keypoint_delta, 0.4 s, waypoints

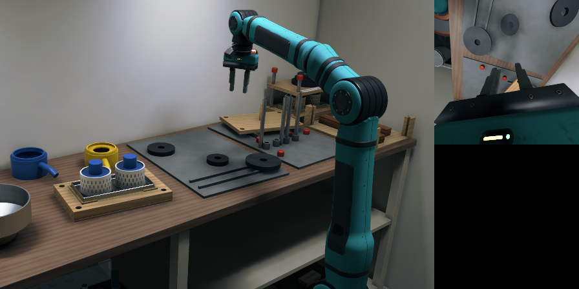R 103 486 1806, -1 100 0, -95 -1 31, 36. Base. Camera 749, 2 36 93, 100 -6 0

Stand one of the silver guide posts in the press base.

R605509596501500500501501500 B500500500
